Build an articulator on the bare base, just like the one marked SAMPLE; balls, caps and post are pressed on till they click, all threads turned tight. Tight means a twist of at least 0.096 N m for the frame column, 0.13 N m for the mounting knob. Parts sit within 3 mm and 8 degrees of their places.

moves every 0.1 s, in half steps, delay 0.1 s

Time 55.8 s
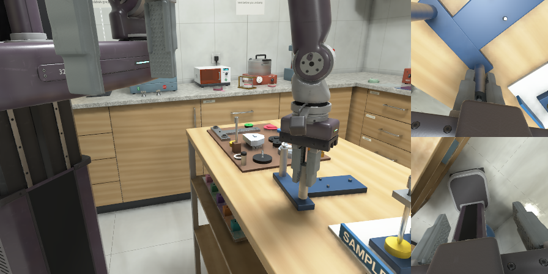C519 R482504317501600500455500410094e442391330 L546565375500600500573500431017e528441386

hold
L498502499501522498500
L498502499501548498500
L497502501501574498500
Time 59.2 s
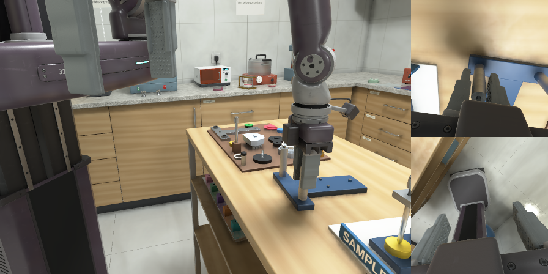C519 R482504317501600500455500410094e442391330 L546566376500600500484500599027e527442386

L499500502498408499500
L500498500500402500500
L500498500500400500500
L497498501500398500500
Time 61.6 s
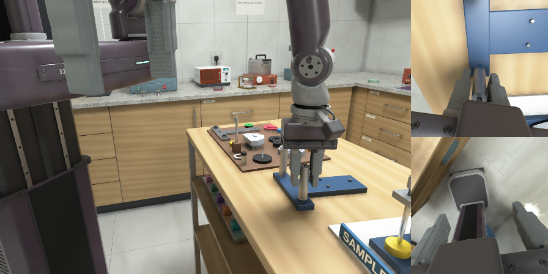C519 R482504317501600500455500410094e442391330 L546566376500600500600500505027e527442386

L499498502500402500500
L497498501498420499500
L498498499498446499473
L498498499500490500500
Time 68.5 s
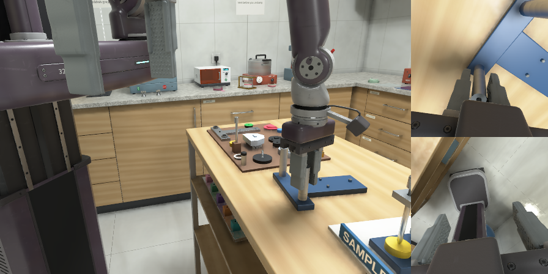C519 R482504317501600500455500410094e441391330 L546566376500600500581500558022e527442386

L498498499500536500500
L498498499501572498500
L498498499501592498500
L498498499503600499500
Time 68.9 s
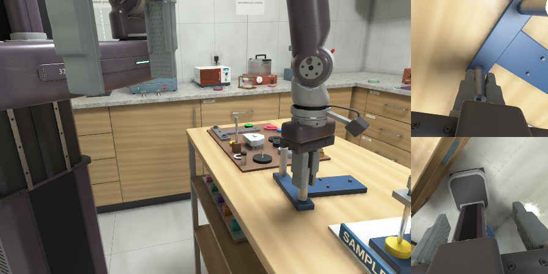C519 R482504317501600500455500410094e441391330 L546566376500600500596500529017e527442386

L498498499501602498500
L497498501501602498500
L497498501501602498500
L497498501501602498500
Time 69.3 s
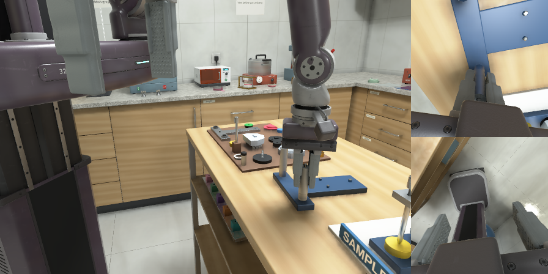C519 R482505317501600500455500410094e441391330 L546566376499600500589500454017e527442386

L497498501502604496500
L497498501502602496500
L497498501501602498500
L497498501501600498500
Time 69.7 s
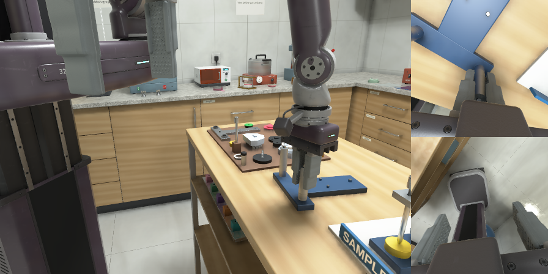C519 R482505317501600500455500410094e441391330 L546566376499600500530500405017e527442386

L497498501501600498500
L497498501501602498500
L497498501501602498500
Re503502499 L497498501499602497500e506498496
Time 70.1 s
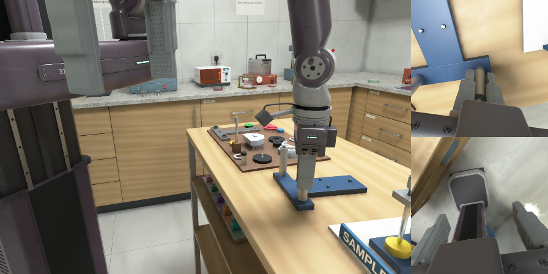C519 R482505317501600500455500410094e441391330 L546566375499600500455500411017e527443386

L497498501499602497500
L497498501501600498500
L497498503501602498500
L497498503501602498500
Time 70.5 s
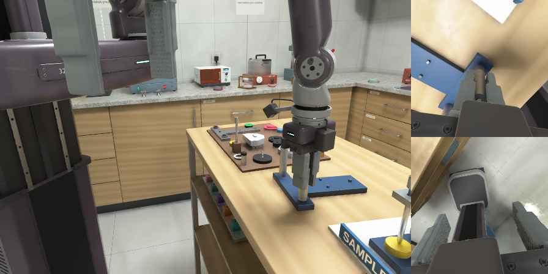C519 R482505317501600500455500410094e441391330 L546566375500600500405500467017e527442386

L498498504501602498500
L499498502501602498500
L499498502501602498500
L499498502501602498500
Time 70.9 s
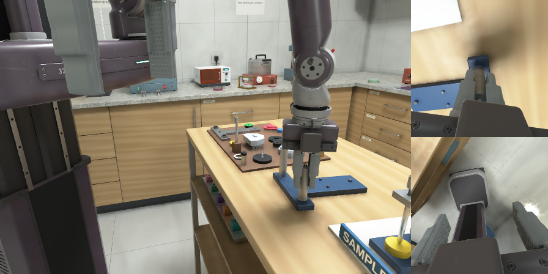C519 R481505317501600500455500410094e441391330 L546566375499600500410499544017e527442386

L499498502501600498500
L499498502499602497500
L499498502499598497500
L499498502501580498500
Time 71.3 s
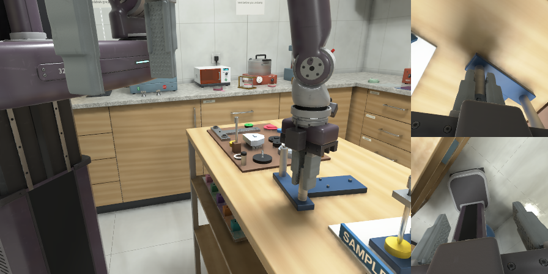C519 R482505317501600500455500410094e441391330 L546566375499600500466500594017e527442386

L499498502499556497500
L499498502499530497500
L499498502501510498500
hold
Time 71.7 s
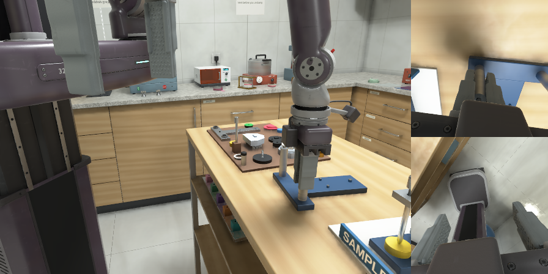C519 R482505317501600500455500410094e441391330 L546566376499600500501500600017e527442386

hold
hold
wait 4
L499498502498478499510
L499498502498454499500
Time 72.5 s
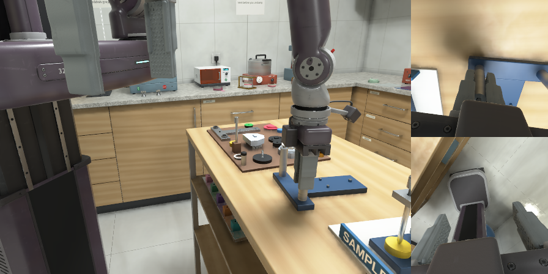C519 R482505317501600500455500410094e441391330 L546566376499600500499500600017e527442386

L499498502501428498500
L499498502500408500500
L497498501500400500500
L497498501500400500500
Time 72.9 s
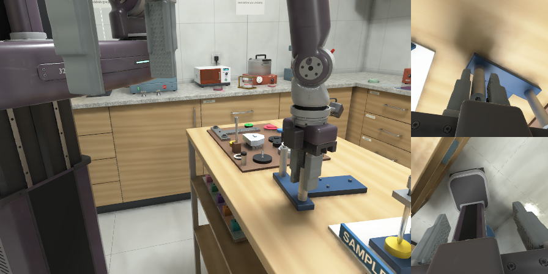C519 R482505317501600500455500410094e441391330 L546566376500600500443500582027e527442386

L500498500500400500500
L500498500498398499500
L497498501498398499500
L497498501499398502500
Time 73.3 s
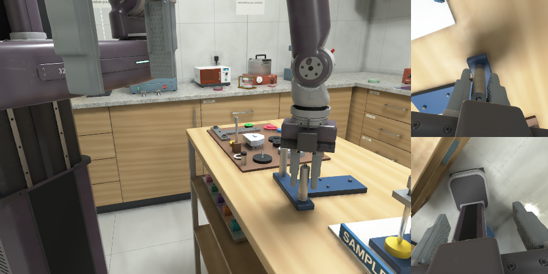C519 R482505317501600500455500410094e441391330 L546566376500600500402500520027e527442386

L499498502499398502500
L499498502500398500500
L497498501500398500500
L498498499500400500500
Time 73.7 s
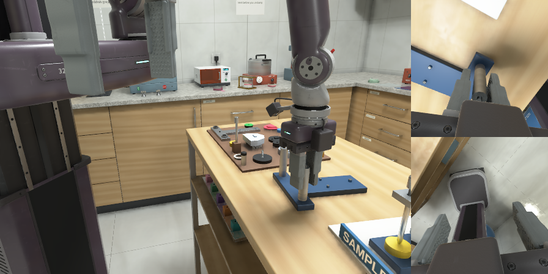C519 R482505317501600500455500410094e441391330 L546566376500600500416500445027e527442386

L498498499497398501500
L497498501497398501500
L497498501500398500500
L497498501500398500500
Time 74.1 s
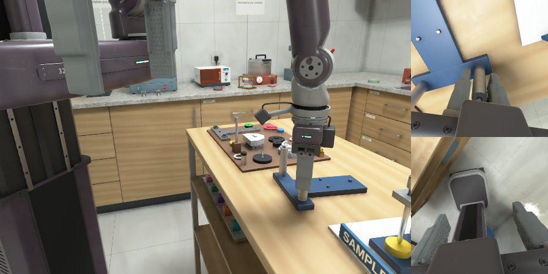C519 R482505317501600500455500410094e441391330 L546566376500600500479500402027e527442386

L497498501498400499500
L499500502498400499500
L499500502499398502500
Re502502501 L498498499499398502500e508498497
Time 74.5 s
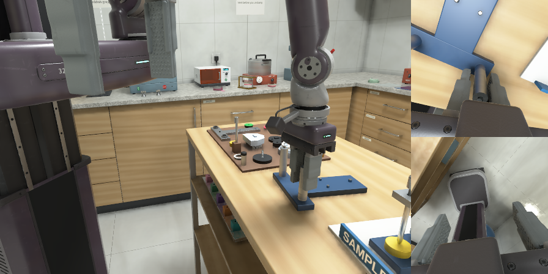C519 R482505317501600500455500410094e441391330 L546566376500600500553500415027e527443386

L498498499498398499500
L497498501498398499500
L497498501500400500500
L499498502500400500500
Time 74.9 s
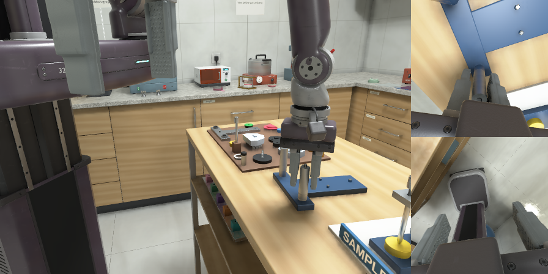C519 R482505317501600500455500410094e441392330 L546566376500600500597500477027e527442386

L500498500498398499500
L500498500498402499500
L497498501500420500500
L497498501500446500473
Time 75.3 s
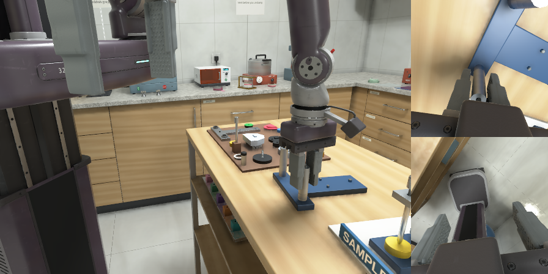C519 R482504317501600500455500410094e441392330 L546566376500600500587500549027e527442386

L498498499500490500500
L500498500500534500500
L499498502500572500500
L499498502500594500500
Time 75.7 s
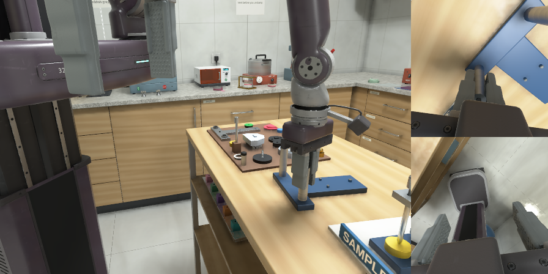C519 R482504317501600500455500410094e441392330 L546566376500600500589500545017e527442386

L497498501501600498500
L497498501501600498500
L497498501501602498500
L497498501501602498500
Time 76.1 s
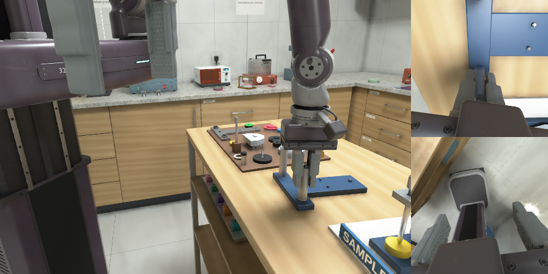C519 R482505317501600500455500410094e441392330 L546566376500600500596500471017e527442386

L497498501501600498500
L497498501501602498500
L497498501501604498500
L497498501501602498500
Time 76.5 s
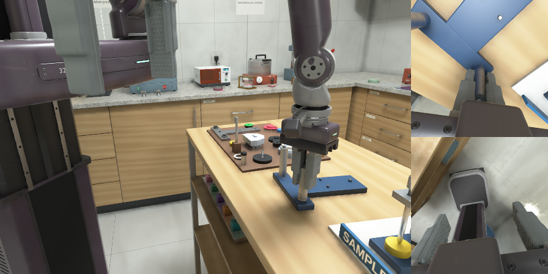C519 R482505317501600500455500410094e441392330 L546566376499600500548500412017e527442386

L497498503502602496500
L497498503502602496500
L495498502501602498500
L495498502501602498500
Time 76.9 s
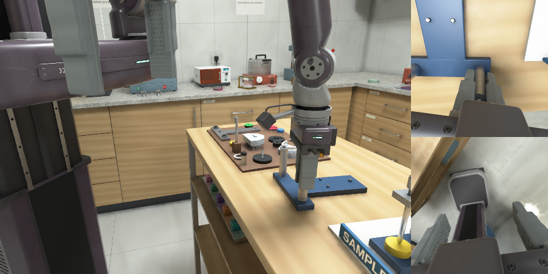C519 R482505317501600500455500410094e441392330 L546566375500600500473500404017e527442386

L497498503501600498500
L496498505501600498500
L496498505501602498500
L496498505501602498500
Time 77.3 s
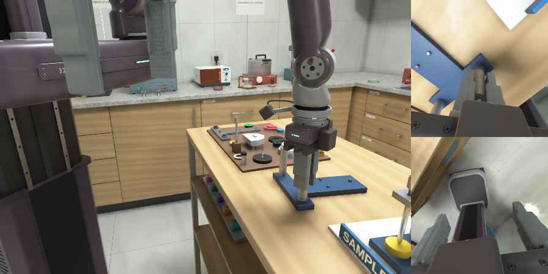C519 R482505317501600500455500410094e441392330 L546566375500600500414500450017e527442386

L498498506501602498500
L498498506501602498500
L498498506501602498500
L498498506501602498500
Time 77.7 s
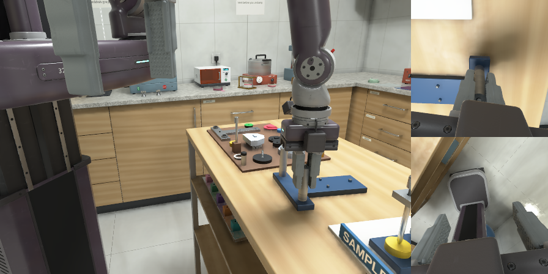C519 R481505317501600500455500410094e441392330 L546566375499600500403500525017e527443386

L499498506501602498500
L500498504501602498500
L500498504501602498500
Re503502499 L500498504501598498500e506498496
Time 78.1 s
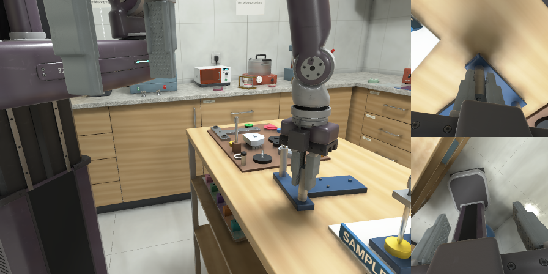C519 R481505317501600500455500410094e441392330 L545566375499600500448500586017e527443386

L500498504501580498500
L501498503499558497500
L501498503499532497500
hold
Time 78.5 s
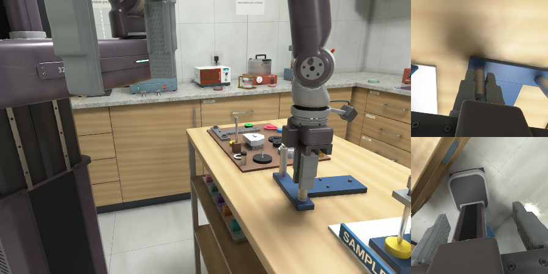C519 R482505317501600500455500410094e441392330 L545566376499600500499500600017e528442386

hold
L501498503499478497510
L501498503499452497500
L501498503499426497500
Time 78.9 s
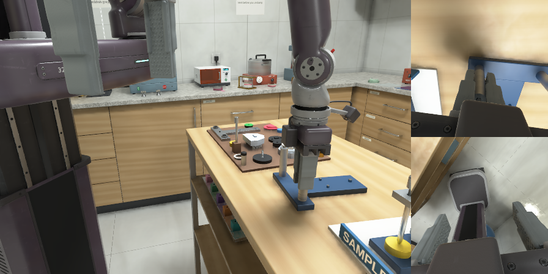C519 R482505317501600500455500410094e441392330 L546566376499600500490500600027e528442386

L499500502500406500500
L497498501500400500500
L497498501500398500500
L498498499498398499500
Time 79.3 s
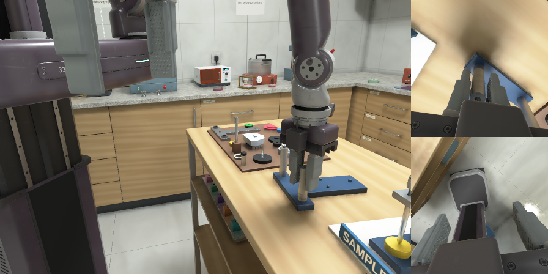C519 R482504317501600500455500410094e441392330 L546567376500600500429500570027e527442386

L500498500498398499500
L499498502500398500500
L497498501499398502500
L497498501499398502500
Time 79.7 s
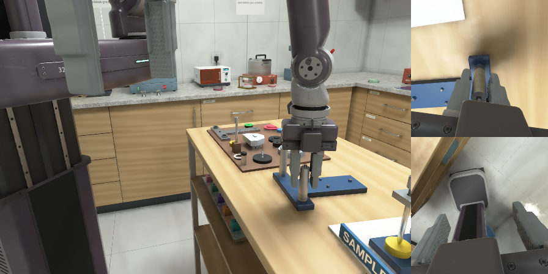C519 R482504317501600500455500410094e441392330 L546566376500600500400500500027e527442386

L499498502500400500500
L500500500500398500500
L498498499498398499500
L497498501498398499500
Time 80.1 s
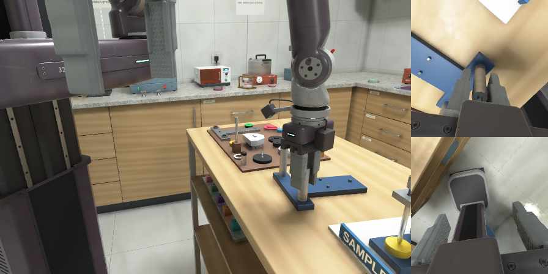C519 R482504317501600500455500410094e441392330 L546567376500600500428500430027e527442386

L497498501499398502500
L498498499499398502500
L497498501500398500500
L497498501498400499500
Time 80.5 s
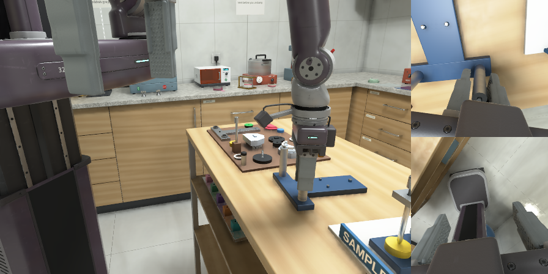C519 R482504317501600500455500410094e441392330 L546567376500600500498500400027e527442386

L499498502498400499500
L499498502500398500500
L498498499499398502500
L498498499497398501500
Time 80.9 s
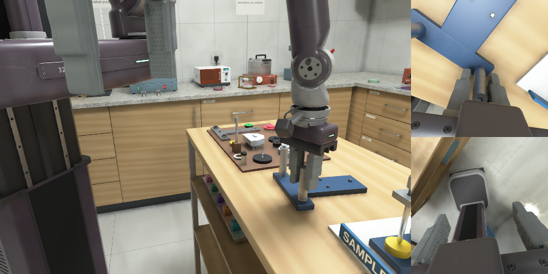C519 R482504317501600500455500410094e441392330 L546567376500600500569500427027e527443386

L499498502498400499500
L497498501500398500500
L497500501500398500500
L497500501500400500500
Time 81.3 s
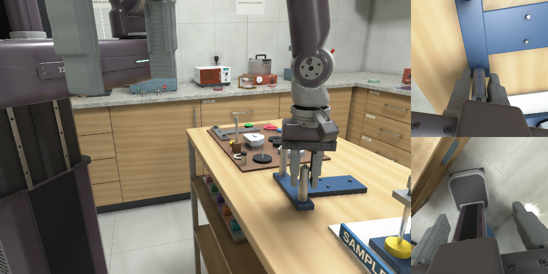C519 R482504317501600500455500410094e441392330 L546566376500600500600500496027e527443386

L497498501500402500500
L500498500498420499500
L500498500498446499473
L497498501500492500500
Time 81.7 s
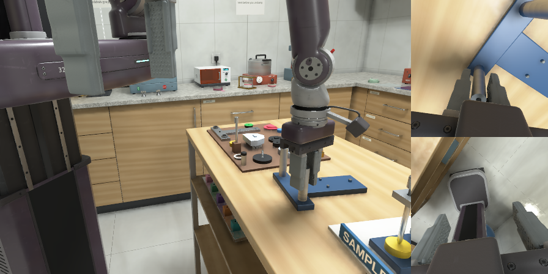C519 R482505317501600500455500410094e441392330 L546567376500600500582500558027e527443386

L497498501500536500500
L499498502500574500500
Re500502500 L499498502501598498500e506498496
L497498501501606498500
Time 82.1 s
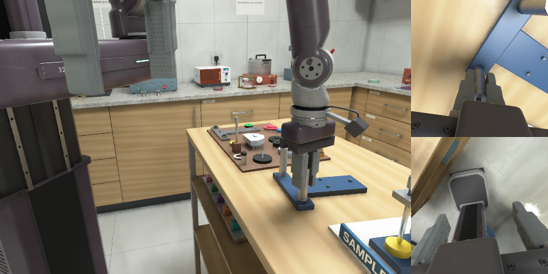C519 R482505317501600500455500410094e441392330 L546567376500600500596500527017e527442386

L497498501503608499500
L497498501503608499500
L497498501501608498500
L497498501501606498500
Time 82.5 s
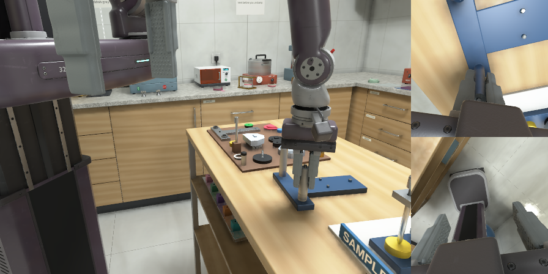C519 R482504317501600500455500410094e441392330 L546567376499600500585500448017e528442386

L497498501501606498500
L497498501502608496500
L497498501502608496500
L497498503501606498500
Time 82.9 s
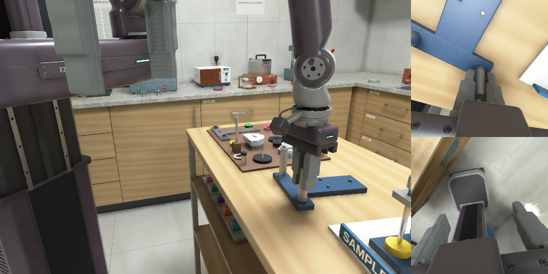C519 R482505317501600500455500410094e441392330 L546567376500600500521500402017e527442386

L497498503501608498500
L497498503501608498500
L497498503501606498500
L497498503501608498500
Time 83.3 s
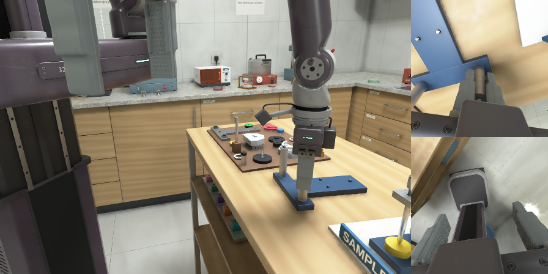C519 R482505317501600500455500410094e441392330 L546567375499600500443500418017e527443386

L497498503501606498500
L497498503501606498500
L498498504501608498500
L498498504501608498500
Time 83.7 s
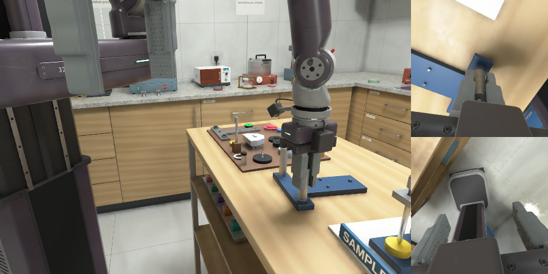C519 R482505317501600500455500410094e441392330 L546567375499600500401500485017e527443386

L498498504501608498500
L498498504501606498500
L498498504501602498500
L498498504501584498500
